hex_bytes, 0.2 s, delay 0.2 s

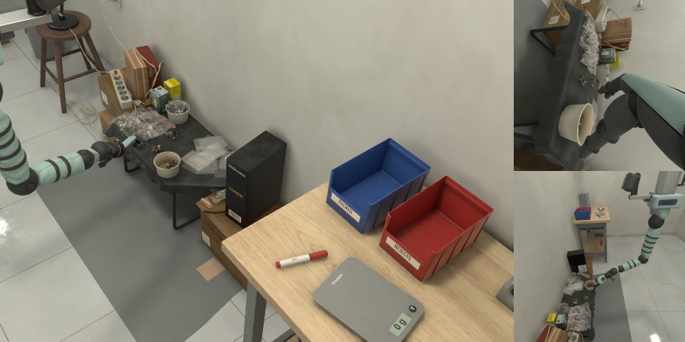R -380 1534 1619, 72 69 12, -10 -7 99, 96, tips 15 -12 123, 26 105 124, 5 106 125, -11 40 66, -27 38 59. Base. Camera 1649, 4 70 71, 100 -6 0

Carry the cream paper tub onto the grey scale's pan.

82081C8407B278A758000800800800800800800800800800800800800800800800800800800
